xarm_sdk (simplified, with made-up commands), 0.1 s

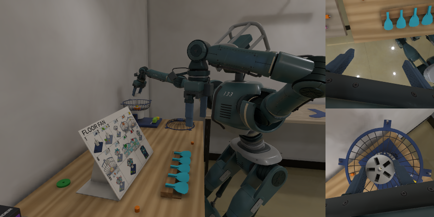R 455 -747 253, 26 -33 -91, -77 -63 0, 58. L 380 291 330, 0 -1 -100, -71 -71 0, 110. Base. Camera 635 856 507, -24 -94 -23, -97 25 0
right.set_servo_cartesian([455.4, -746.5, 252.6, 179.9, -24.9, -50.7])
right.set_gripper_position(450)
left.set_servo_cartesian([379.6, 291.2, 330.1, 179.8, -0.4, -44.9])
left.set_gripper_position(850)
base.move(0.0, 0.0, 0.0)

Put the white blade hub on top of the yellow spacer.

right.set_servo_cartesian([455.4, -746.5, 249.6, 179.9, -24.9, -50.7])
right.set_gripper_position(373)
left.set_servo_cartesian([379.5, 291.1, 330.1, 179.8, -0.3, -44.9])
base.move(0.0, 0.1, 0.0)
